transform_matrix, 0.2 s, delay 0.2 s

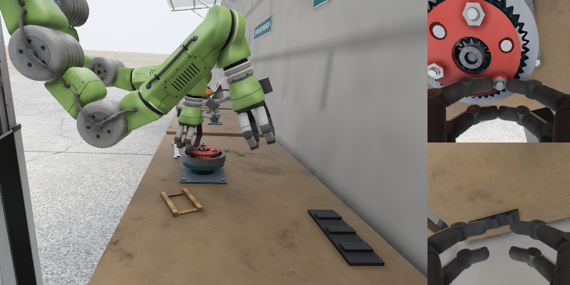R 547 -352 197, 40 -13 -91, 48 87 8, 25, tips 18 -21 131, 18 21 130, -18 20 131, -18 -20 131. L 452 -13 87, -9 5 -100, -57 -82 1, 13, tips 18 15 130, 18 -14 130, -18 -7 128, -18 7 128. Base. Camera 257 -848 346, 31 91 -26, 95 -31 5
right matrix: -0.779 0.481 0.401 0.547 0.469 0.873 -0.134 -0.352 -0.415 0.084 -0.906 0.197; gripper: 0.025; thumb: 0.018 -0.021 0.131; index: 0.018 0.021 0.130; middle: -0.018 0.020 0.131; ring: -0.018 -0.020 0.131
left matrix: 0.817 -0.570 -0.085 0.452 -0.568 -0.821 0.051 -0.013 -0.099 0.007 -0.995 0.087; gripper: 0.013; thumb: 0.018 0.015 0.130; index: 0.018 -0.014 0.130; middle: -0.018 -0.007 0.128; ring: -0.018 0.007 0.128
base: 0.000 0.000 0.000

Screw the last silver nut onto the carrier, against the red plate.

right matrix: -0.779 0.481 0.401 0.547 0.469 0.873 -0.135 -0.352 -0.415 0.083 -0.906 0.197; ring: -0.018 -0.020 0.130
left matrix: 0.741 -0.666 -0.079 0.454 -0.663 -0.746 0.062 -0.010 -0.100 0.007 -0.995 0.087; gripper: 0.024; thumb: 0.018 0.022 0.131; index: 0.018 -0.021 0.131; middle: -0.018 -0.017 0.129; ring: -0.018 0.016 0.129
